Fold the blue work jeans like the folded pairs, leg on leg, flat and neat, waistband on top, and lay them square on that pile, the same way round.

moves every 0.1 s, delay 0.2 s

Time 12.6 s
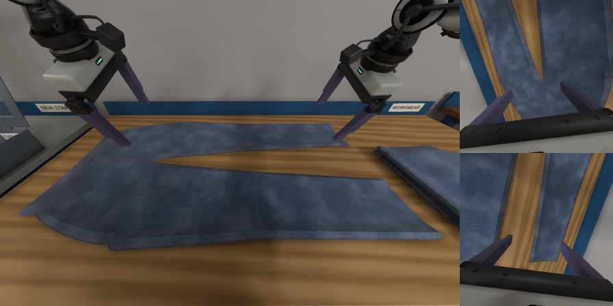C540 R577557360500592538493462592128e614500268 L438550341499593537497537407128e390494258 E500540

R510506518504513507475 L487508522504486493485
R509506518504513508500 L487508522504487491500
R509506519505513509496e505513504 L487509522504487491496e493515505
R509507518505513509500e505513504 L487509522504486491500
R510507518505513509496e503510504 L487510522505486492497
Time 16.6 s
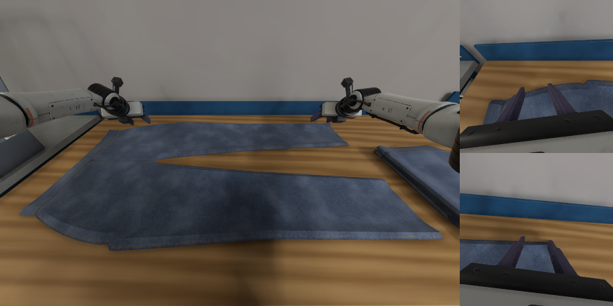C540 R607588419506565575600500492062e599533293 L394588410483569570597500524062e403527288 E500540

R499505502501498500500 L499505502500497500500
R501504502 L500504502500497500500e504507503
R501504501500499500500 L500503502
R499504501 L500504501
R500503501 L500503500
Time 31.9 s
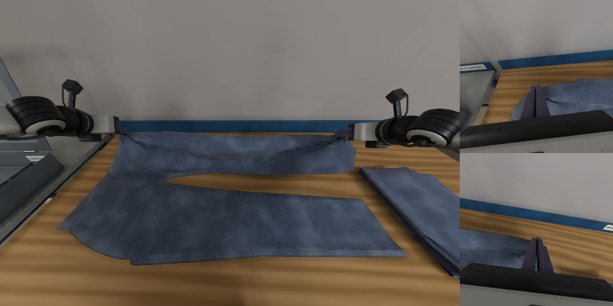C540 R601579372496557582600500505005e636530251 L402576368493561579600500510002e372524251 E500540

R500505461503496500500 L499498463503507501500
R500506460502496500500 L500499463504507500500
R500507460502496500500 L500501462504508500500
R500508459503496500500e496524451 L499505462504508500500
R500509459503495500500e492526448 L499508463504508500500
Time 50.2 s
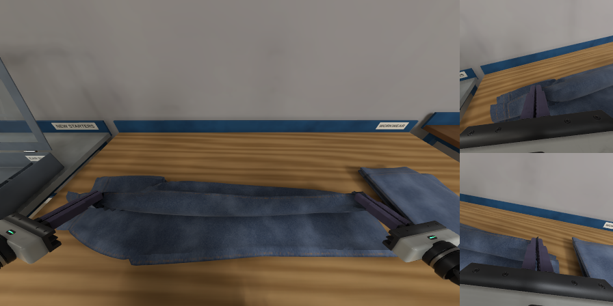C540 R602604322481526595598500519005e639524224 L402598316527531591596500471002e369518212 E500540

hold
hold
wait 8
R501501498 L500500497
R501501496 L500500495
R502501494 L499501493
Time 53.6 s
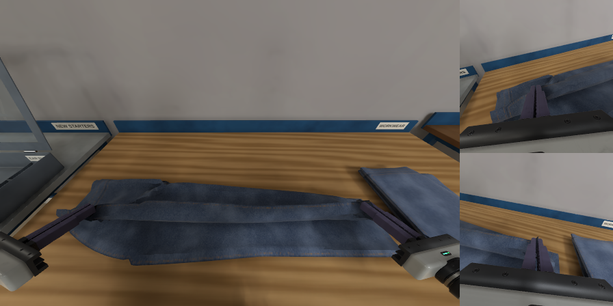C540 R603604315481526595598500519005e639521224 L403600306527531591596500471002e370514211 E500540

R500500495 L500499495
R500500495500499500507 L500500494499500500507
R500500491498498500500 L499501491498501500500
R500500486496497499507 L499500488497502501507
R500498481496496499500 L498499483497503501500
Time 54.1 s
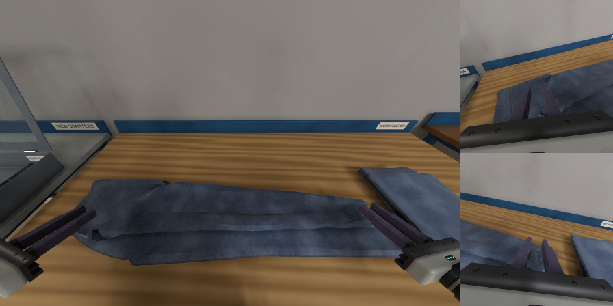C540 R603604313481526595598500519029e639520223 L403600304527531591596500471029e371512210 E500540

R501496476496496499507 L497499479497503501507
R503495473496496499500 L496498476497502501500
R505495472496496499507 L495497476497502501507
R505495474496495500500 L495496478497503501500
R506493477496495499504 L495496479496503502503
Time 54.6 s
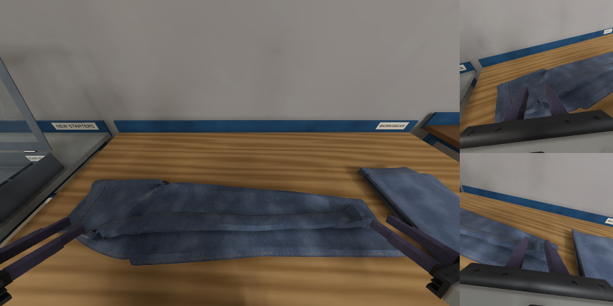C540 R604602301476534591597499526050e635509222 L401599293530537588595500467050e374504209 E500540

R508491480496495498500 L494494482496504502500
R510489482495495498503 L492492485495504502504
R512486485495495498500 L488489488495504502500
R513483486495495498503 L485485489495505503503
R514481486494495498500 L482482490494505503500
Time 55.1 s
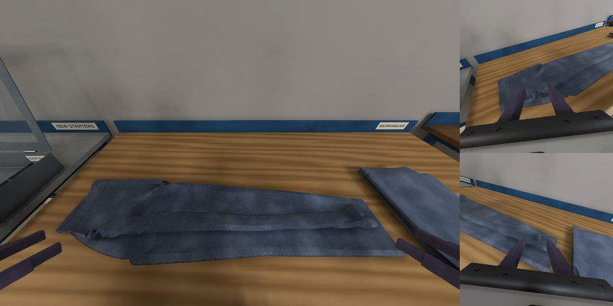C540 R609597289469542585594499535057e628496224 L397595283534545582592500461057e381493210 E500540

R514481487494495498500 L482482492494504502500
R509488493 L489489496497503501500
L497496499
hold
R500500500500499500500
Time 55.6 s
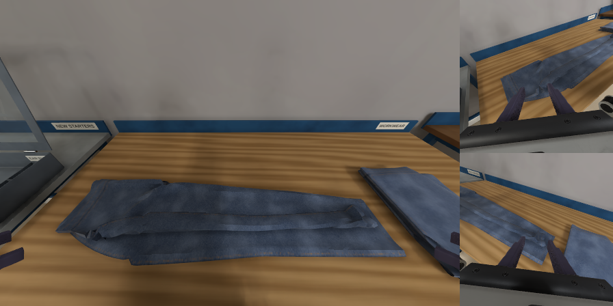C540 R615589283464550579591499542060e618483227 L390588278538554575589500455060e390482216 E500540

hold
R500500500500500500500
hold
L499501501e498501496
L498502503500499500500e497503493
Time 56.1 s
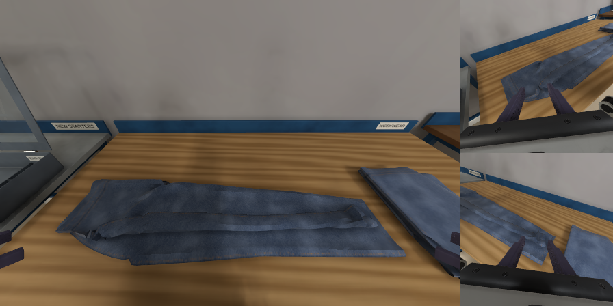C540 R615589283464550578591499542060e618483228 L390588278538553575589500455060e390482216 E500540

L497503505501498500500e496505491
L495505508501496501500e495507489
L494506511502495501500e493510486
L494507514502495500500e490514483
L493509517502494500500e489518481
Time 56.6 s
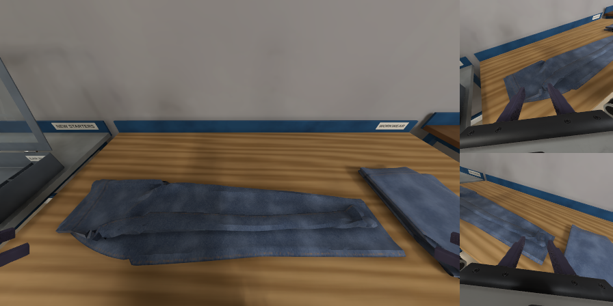C540 R615589283464550578591499542060e618484228 L388590281535552578591501459060e388485212 E500540

L493511520501493500500e488521480
L494511523501493500500e487525480
L495511526500492499500e486528482
L497512527499492499500e486531484
L500511529499493499500e486534488
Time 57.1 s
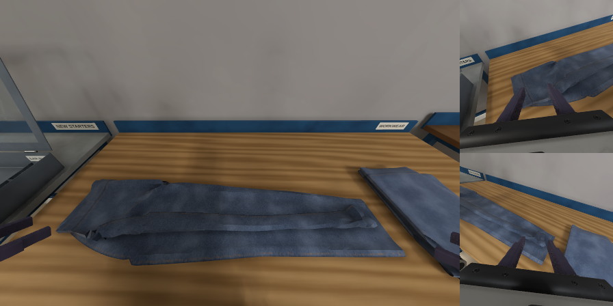C540 R615589283464550578591500542060e618484228 L385595292526550583595501470060e382495202 E500540

L503509531499494498500e486536492
L506507533498495498500e486537496
L509503533497495498500e488536500
L512499533497496499500e488533504
L514495532497497500500e490533510
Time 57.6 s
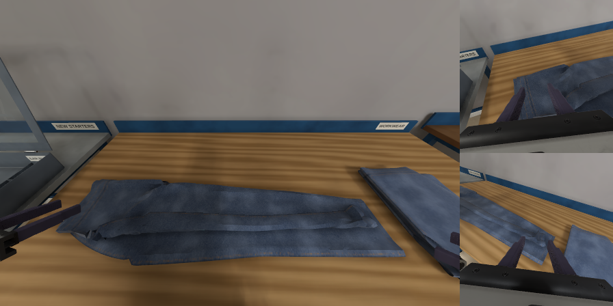C540 R615589283464550578591499542060e618484228 L386600309518551584598497481060e374514196 E500540

L515492529496499500500e491529511
L513489527497498501500
L515487524497500501500
L514485522497500501500e494515518
L513485518497500502500e495515516
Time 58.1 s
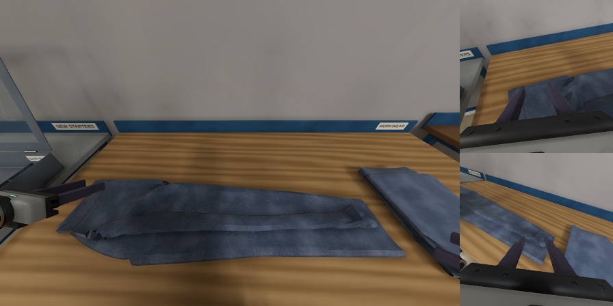C540 R615589283464550578591499542060e618484228 L394596326515556581599496485060e368531201 E500540

L511484515498500503500e496511514
L510486511e497507513
L508488509499500502500e498505512
L505490506499500502500e499503510
L504493504499500501500e499502507
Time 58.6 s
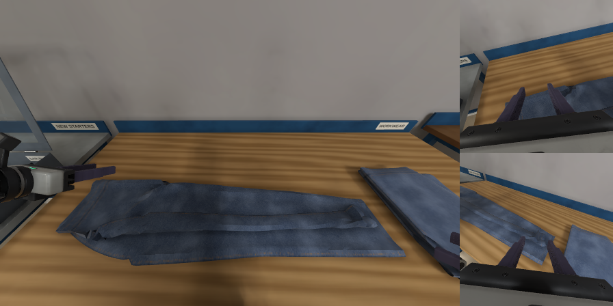C540 R615589283464550578591499542060e618484227 L400588335513560579599498485060e366538211 E500540

L502496502
hold
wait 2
L500500500
R501501502
R502502504500501500500e503502493
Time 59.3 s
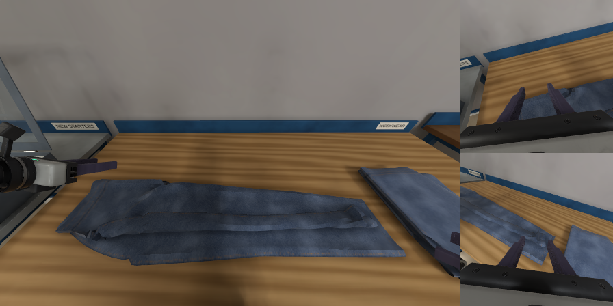C540 R615589283464550578591499542060e618483228 L401585336512562578599500485060e365538214 E500540

R504504506501502500500e505504488
R506505508501503499500e506506486
R507507511501504499500e507508484
R507508514501504500500e509511482
R507508516501505500500e509513480
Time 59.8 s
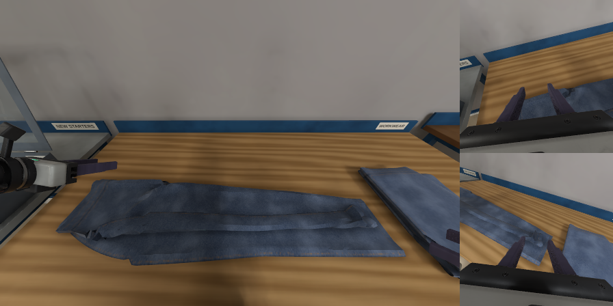C540 R617591286467550580592498539060e620485223 L401586336512561578599500485060e365538214 E500540

R507508519500506500500e509515478
R507509521500506500500e510519478
R506510523500506501500e512523479
R503510525499506501500e512526480
R500509526499505502500e512528481
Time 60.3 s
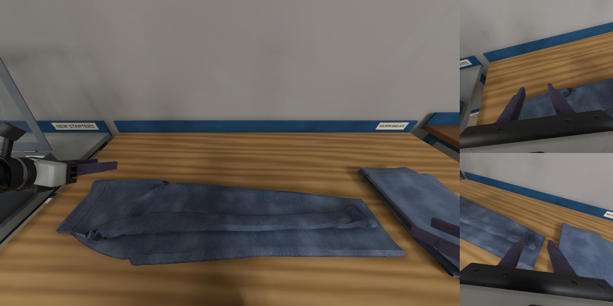C540 R621596297474549584595499530060e625494213 L401586336512562578599499485060e365538214 E500540

R497508526498505502500e512531485
R494508527497504502500e512532488
R490506528497503502500e511533493
R489503528497503502500e510533497
R486500528496502502500e510532501
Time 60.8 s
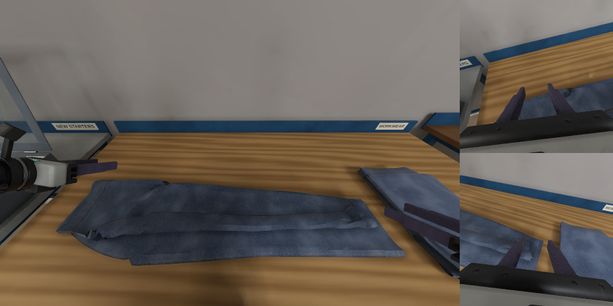C540 R619601312480551584598503522060e632510204 L401586336512561578599500485060e365538214 E500540

R485497528496501501500e509531506
R485494527497500500500e508528508
R485490525497500499500e507524510
R486487522497500499500e506519512
R487486520498500498500e505517513
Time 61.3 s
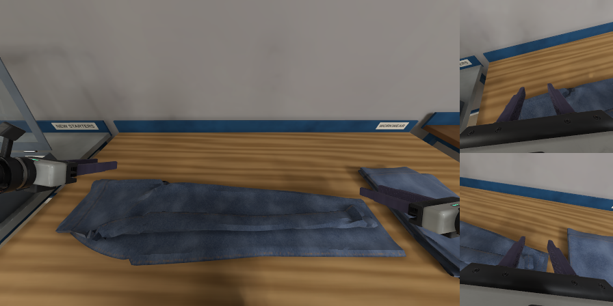C540 R610599327480555581598506520060e638527206 L401585336512561578599500485060e365538214 E500540

R488485518498500498500e504515514
R490485516498500498500e503511516
R492485513498499497500e503509514
R493486510499500497500e502507512
R494487508499500498500e502504510
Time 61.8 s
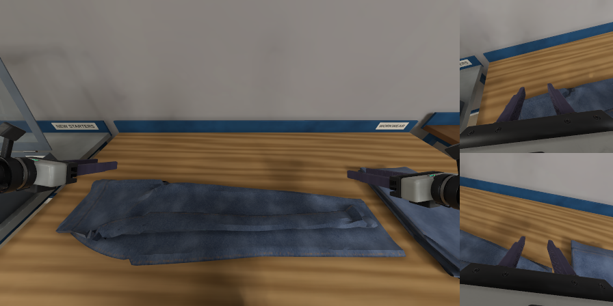C540 R604591337482560578598504519060e640536214 L401586336512562578599500485060e365538214 E500540

R496490506499500498500e501502509
R498493504e501502505
R499496502
R499498501
hold
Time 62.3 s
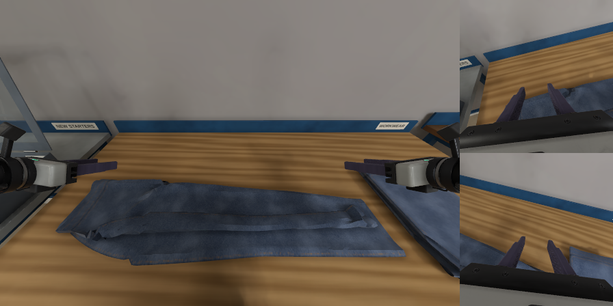C540 R601586340485562577598500519060e641538219 L401585336512562578599500485060e365538214 E500540

hold
hold
R498502500498500499500 L505501500498500501500
R496503500496501499500 L511502500496499501500
R495503500495501499500 L514503500495499501500
R494503499494501499500 L515504499494499501500
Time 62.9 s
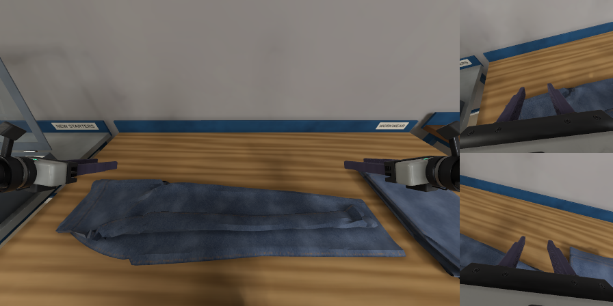C540 R601586340485563577598500519060e641538220 L402585336512562577599500485060e365538215 E500540

R493504499493501499500 L517505499493499501500
R492506499492501499500 L519505499492499501500
R491507499490502499500 L522507499490499501500
R490507498489502499500 L525508498488498501500
R488509497487502499500 L528509498487498501500
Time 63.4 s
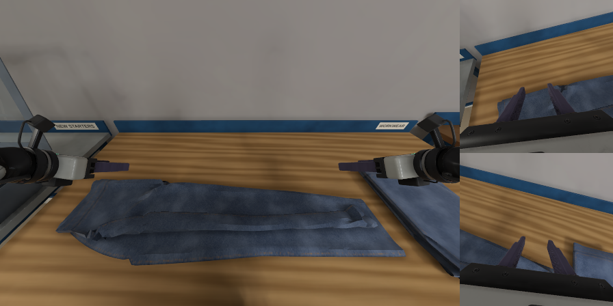C540 R597588340488572569598500517060e641538227 L411588336509572569599500487060e365539225 E500540

R488511497486502499500e498501518 L530510497486498502500e511495544
R487513496485502498500e494497534 L531512496485498502500e507494526
R487514495483503497500e491496538 L532513495484497502500e507498520
R486514494483503498500 L533516494482497503500e525497552
R487515493482503498540 L534515494481497504540
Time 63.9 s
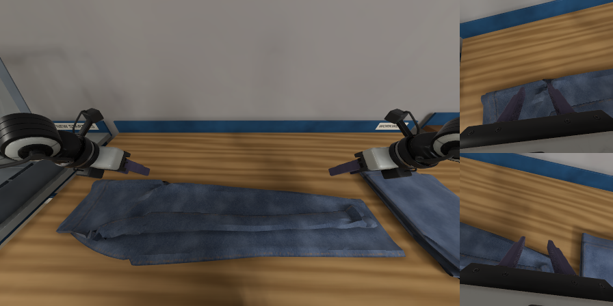C540 R591594338492587549599501513060e639539243 L426594335506586550600499490060e369538248 E500540

R488516492482503498540 L532515493482497503540
R488516491483502498540 L528517491483497501540
R489516491485502499540 L526516491484498501540
R490516492486502499540 L524516492486498501529
R491516492488502499527 L522516492488498500500
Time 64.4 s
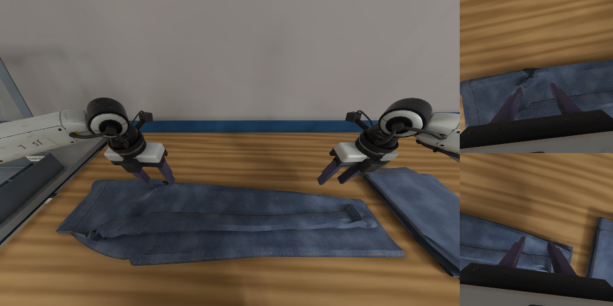C540 R584602334498598519600500508066e631537262 L444602331501598519600500496086e384537273 E500540

R491516491489501500520 L519516492489499500505
R493515491490501500500 L516515493490499500500
R495514493491501500523 L515514495491499500503
R495513494492501500500 L512513495492499500500
R495511493493501500503 L509511495494499500503
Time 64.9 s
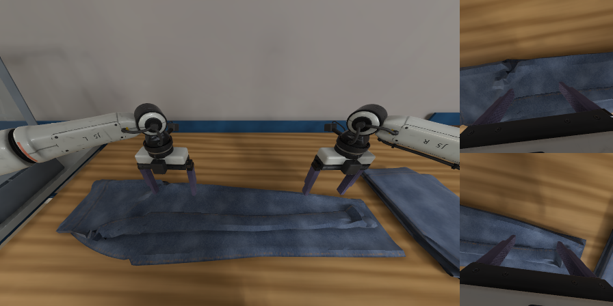C540 R579611329500600495600500505120e624540272 L455611327500600495600500499120e396540284 E500540

R496509494494501500500 L507510496495499500500
R497508495495501500500 L507508496495499500500
R498508496496500500500 L506507497496499500500
R498506497497500499500 L504506497497500500500
R499503498 L502504498498500500500
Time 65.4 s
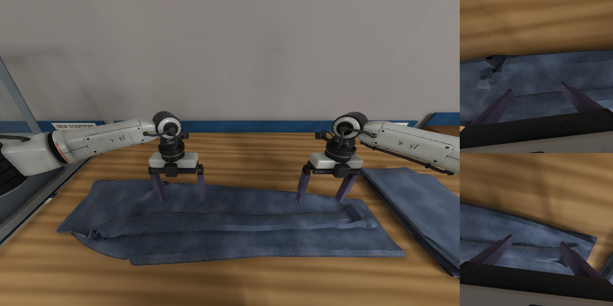C540 R577616326500598482600500503126e621542277 L461617324500598482600500501126e403544289 E500540

hold
hold
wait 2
R500501501 L500501500
R500503500 L500503500
R500504500 L500504500
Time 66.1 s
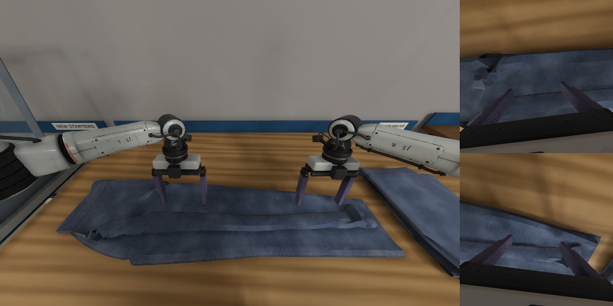C540 R577618325501598480600500503126e620543278 L462618324500598479600500502126e405545290 E500540

R500504500 L500503500
R500503500 L500503500
R500503500 L500503500
R500504500 L500504500
R500504500 L500504500
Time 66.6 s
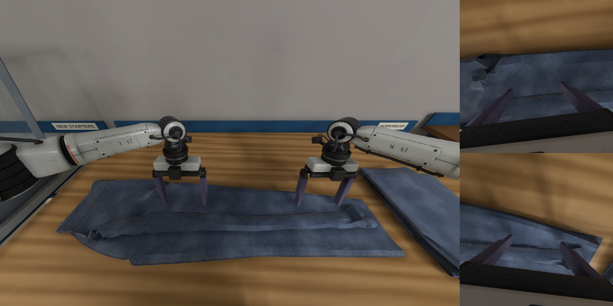C540 R577620325501598480600500503126e619544278 L462620324500598479600500502126e405546290 E500540

R500503500 L500503500
R500503500 L500503501
R500504500 L500504500
R499504500 L500504500
R499503500 L500503500
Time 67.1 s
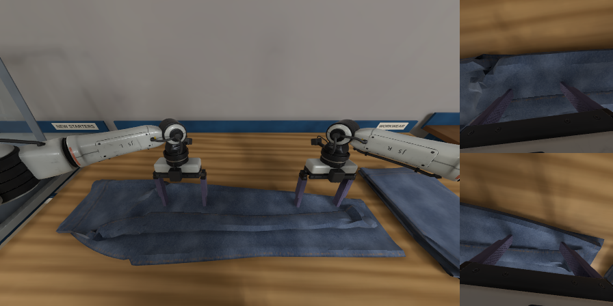C540 R577622325501598480600500503126e619544278 L462622324500598479600500502126e405547290 E500540

R500503500 L500503500
R500503500 L500503500
R500504500 L500504500
R500504500 L500504500
R500500500 L500500500
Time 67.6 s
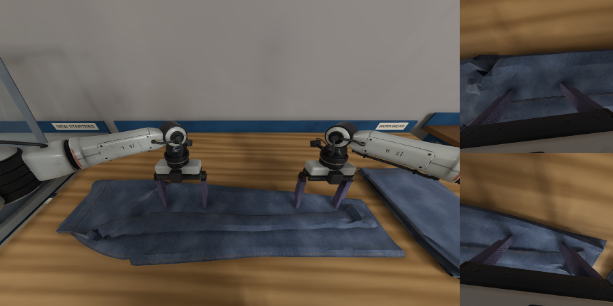C540 R577624325501598480600500503126e619545278 L462624324500598479600500502126e405548290 E500540

hold
hold
L500501500
hold
hold
hold
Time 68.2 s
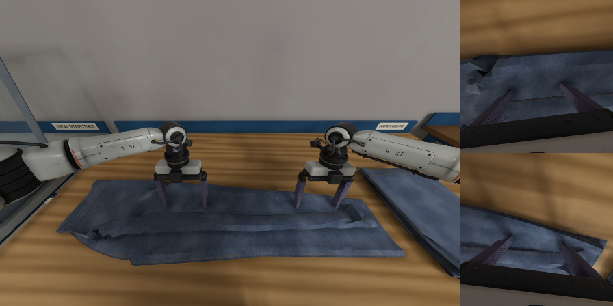C540 R577624325501598480600500503126e619545278 L462624324500598479600500502126e405548290 E500540

R500500498 L500499498
R500498495 L500498495
R500498491 L500499491
R500499487 L500500487
R500500485 L500500485
R500500484 L500500484
R500500485 L500500485
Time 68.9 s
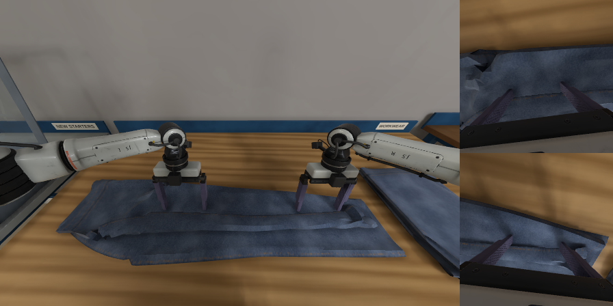C540 R577623321501598480600500503126e621545276 L462623320500598479600500502126e403548288 E500540

R500500485 L500500485
R500501485499500501500 L500500485
R500501484 L500500485
R500500484 L500500485
R500500485 L499500485
